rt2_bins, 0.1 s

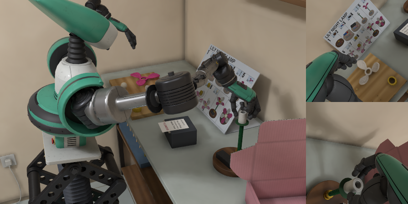R 578 -239 1017, 0 -1 -100, 82 -58 0, 34, tips 15 22 124, 24 71 125, 6 71 126, -10 41 64, -22 39 58. L 283 320 1137, -1 -1 -100, -96 29 0, 96, tips 15 12 123, 21 -106 124, 4 -106 125, -13 -107 122, -28 -104 102. Base. Camera -59 -1135 1649, 28 84 -47, 94 -34 -4

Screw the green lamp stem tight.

0 128 128 128 128 129 166 165 128 128 128 128 128 128 128 128 128 128 128 128 128 128 128 128 128 128 128 128 128 0 128 128 128 128 128 128 128 128 128 128 128 128 128 128 128 128 128 128
